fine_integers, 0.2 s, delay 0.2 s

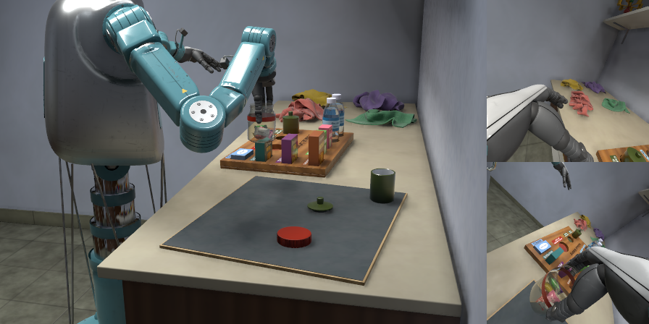R 387 -209 197, 0 0 -100, 52 85 0, 72, tips 15 0 125, 23 92 127, 6 80 126. L 429 430 247, 71 -41 -57, -50 -86 0, 96, tips 15 12 123, 21 -106 124, 4 -106 125. Base. Camera -90 -1557 484, 29 92 -28, 95 -30 -2
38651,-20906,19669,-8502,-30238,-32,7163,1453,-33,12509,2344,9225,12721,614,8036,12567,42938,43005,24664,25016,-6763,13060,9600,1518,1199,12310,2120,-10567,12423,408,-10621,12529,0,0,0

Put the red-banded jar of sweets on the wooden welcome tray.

38634,-20879,19722,-8502,-30240,-28,5702,1366,1114,12613,2351,9232,12718,609,6900,12343,42908,43035,24664,25010,-6761,13069,9600,1518,1199,12310,2120,-10567,12424,408,-10621,12529,5633,9289,-20
